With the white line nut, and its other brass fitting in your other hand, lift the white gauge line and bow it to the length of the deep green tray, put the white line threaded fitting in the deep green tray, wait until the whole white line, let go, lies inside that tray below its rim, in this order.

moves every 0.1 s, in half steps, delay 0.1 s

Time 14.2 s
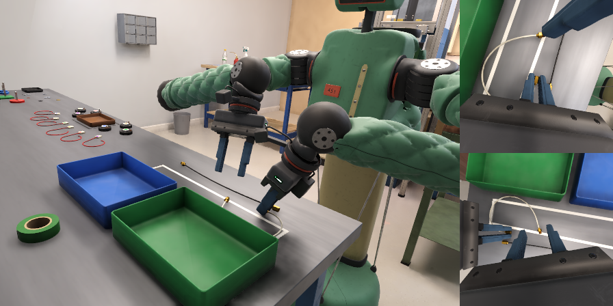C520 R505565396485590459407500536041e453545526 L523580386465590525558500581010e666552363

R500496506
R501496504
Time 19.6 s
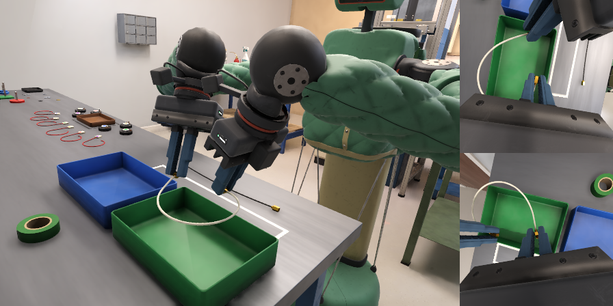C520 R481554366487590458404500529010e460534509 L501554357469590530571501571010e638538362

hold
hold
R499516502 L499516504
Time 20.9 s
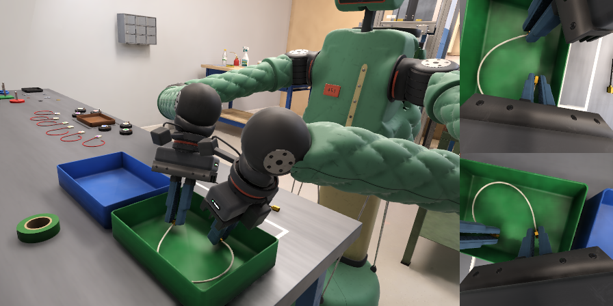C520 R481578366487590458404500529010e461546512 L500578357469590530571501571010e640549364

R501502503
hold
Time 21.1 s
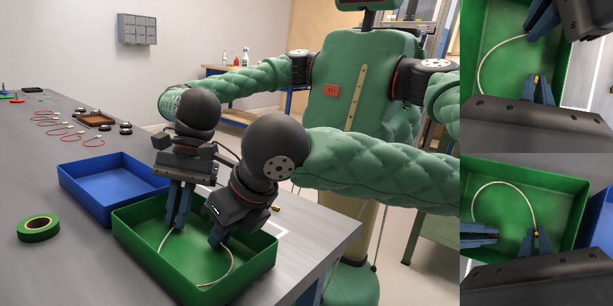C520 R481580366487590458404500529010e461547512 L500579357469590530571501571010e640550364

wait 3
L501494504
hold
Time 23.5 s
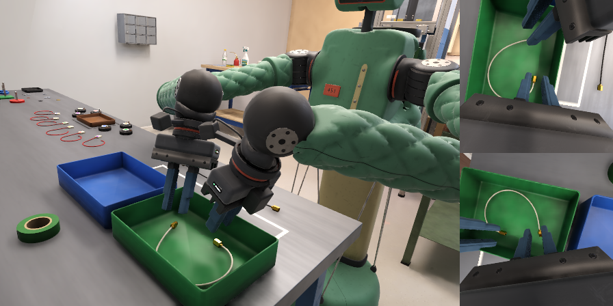C520 R481569366487590458404500529021e460542511 L500569357469590530571501571021e639545363

R507420534 L530422511
R510432550500500500519 L545432516500500500519
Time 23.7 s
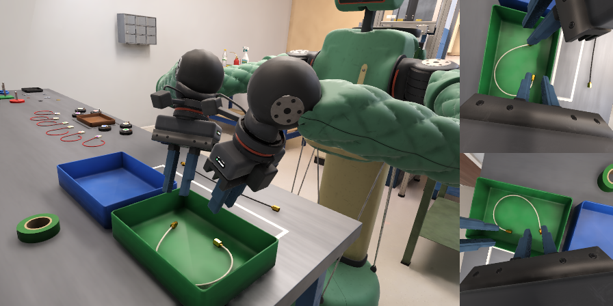C520 R481560367487590458404500529021e460538511 L501560358469590530571501571021e639541363

R511446555 L553444519
R510458550 L547458517
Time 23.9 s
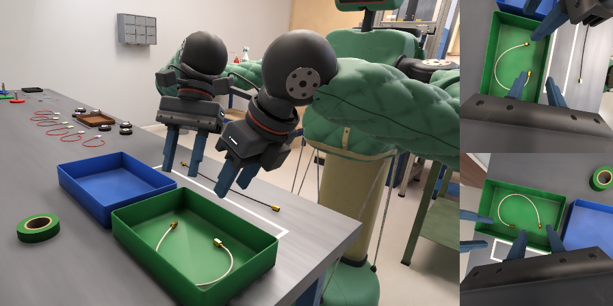C520 R482553372487590458404500529040e457535514 L506553359469590530570501571040e643539362

R509470541 L538470511
R505482527 L525482509
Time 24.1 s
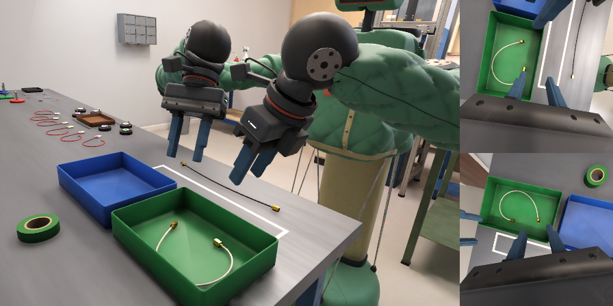C520 R483550376487590458404500529040e455533517 L510550360469590530570501571040e648537361

R502494513
hold
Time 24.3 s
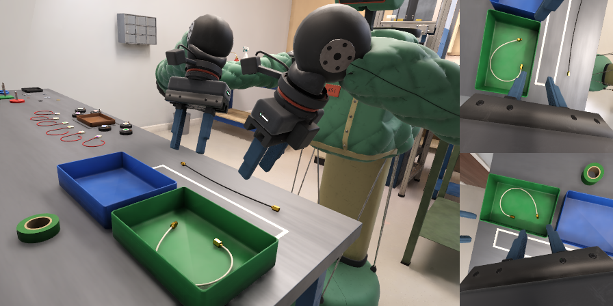C520 R484547380487590458404500529040e454533519 L514547361469590530571501571040e650537360

hold
hold
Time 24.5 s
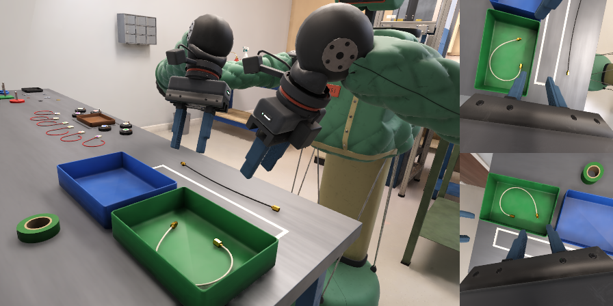C520 R484547380487590458404500529040e454533519 L514547361469590530571501571040e650537360

hold
hold
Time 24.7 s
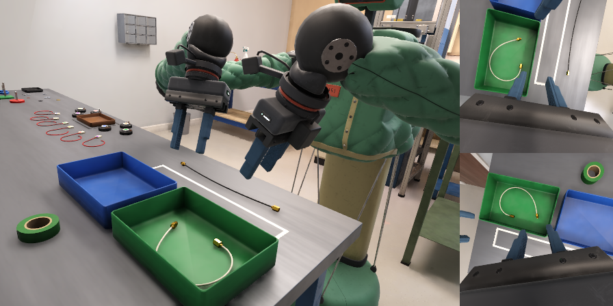C520 R484547380487590458404500529040e454533519 L514547361469590530571501571040e650537360

hold
hold
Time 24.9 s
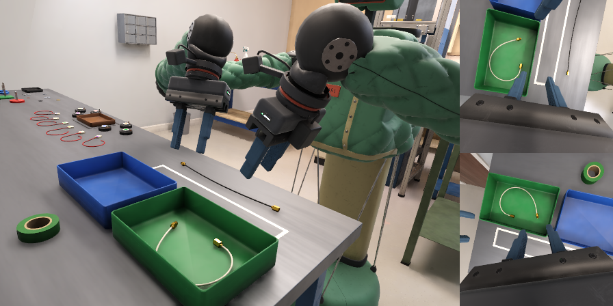C520 R484547380487590458404500529040e454533519 L514547361469590530571501571040e650537360

hold
hold
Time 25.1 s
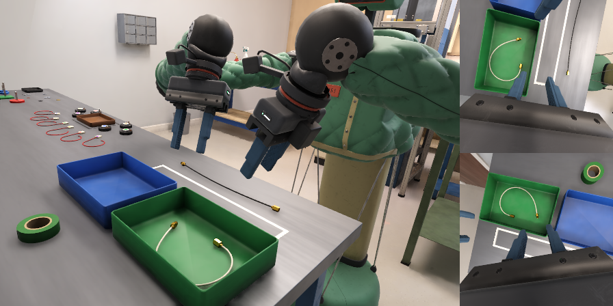C520 R484547380487590458404500529040e454533519 L514547361469590530571501571040e650537360

hold
hold
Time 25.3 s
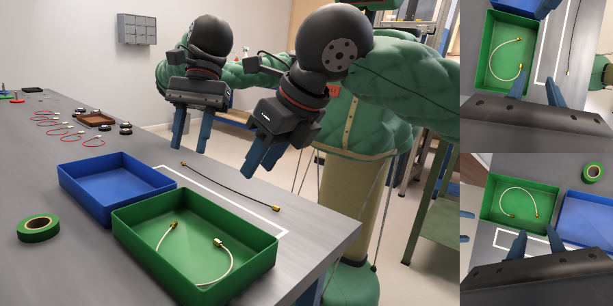C520 R484547380487590458404500529040e454533519 L514547361469590530571501571040e650537360

done
